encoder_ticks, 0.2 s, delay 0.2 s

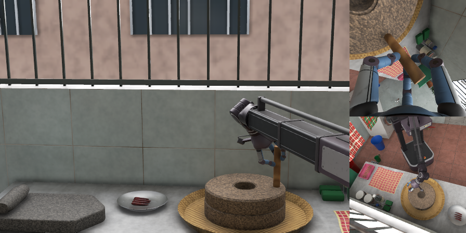R joints 19 186 186 -39 -83 81, 796 -418 226, -9 -63 -77, -10 -76 64, 25, tips 0 -27 145, 14 9 146, -16 7 146. Torso joints 515. Camera -516 1076 834, 77 -60 -22, -62 -79 -1
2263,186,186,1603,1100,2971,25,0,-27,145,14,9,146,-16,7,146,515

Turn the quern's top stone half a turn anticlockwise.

2286,184,184,1648,1252,2776,9,0,-3,134,-13,-8,125,16,-7,123,515
